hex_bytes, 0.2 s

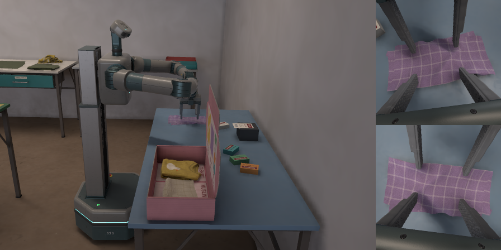R 30 710 2095, -2 96 29, 100 1 7, 96. L 23 710 2178, 3 87 -49, -100 -1 -7, 96. Base. Camera 752, 1 34 94, 100 -3 0

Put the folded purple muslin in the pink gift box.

7DA7FE88C8008008003F27C38068787EE7FE80F3F6800800800
